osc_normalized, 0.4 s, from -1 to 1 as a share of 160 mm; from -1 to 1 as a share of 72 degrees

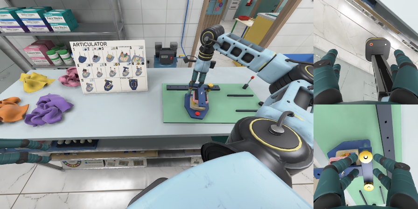R 400 -484 135, 0 0 -100, 65 -76 0, 31, tips 19 -23 131, 19 24 131, -19 24 131, -19 -23 131. L 350 216 214, 0 0 -100, 0 -100 0, 112, tips 19 66 131, 19 -66 131, -19 -66 131, -19 66 131. Base. Head -33 50. Camera 117 -43 512, 54 -35 -76, -55 -84 0

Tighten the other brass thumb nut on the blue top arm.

[0.059, -0.032, -0.017, 0.001, 0.000, 0.443, 0.45, 0.000, 0.000, 0.000, 0.000, 0.000, 0.000, 0.000, 0.000, 0.000, 0.000, 0.000, 0.000, 0.000, 0.000, 0.000, 0.000, 0.000, 0.000, -1.00, 0.000, 0.000, 0.000, 0.000, 0.000, 0.000, 0.000, 0.000, 0.000, 0.000, 0.000, 0.000, 0.000, 0.000, 0.000, 0.000, 0.000]
